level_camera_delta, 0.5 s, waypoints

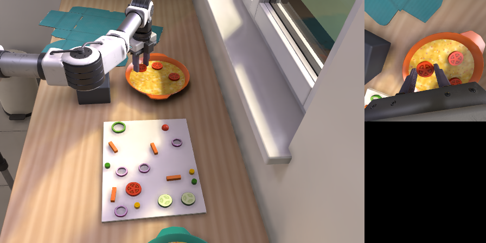R -82 742 1003, 0 100 -1, 60 1 80, 43. Base. Camera 815, 7 71 70, 100 -10 0

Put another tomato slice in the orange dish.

R500524500500499501499 B499500500
